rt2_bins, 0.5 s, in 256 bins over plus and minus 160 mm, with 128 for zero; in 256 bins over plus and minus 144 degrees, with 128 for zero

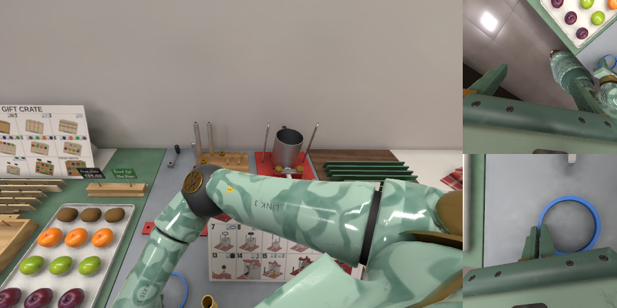R 298 102 21, 45 -12 -89, -27 -96 0, 5. L 301 443 342, 1 0 -100, 0 -100 0, 110. Base. Camera 116 -40 625, 63 -36 -69, -49 -87 0

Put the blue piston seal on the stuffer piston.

0 153 111 197 128 128 134 255 128 128 128 128 128 128 0 128 128 128
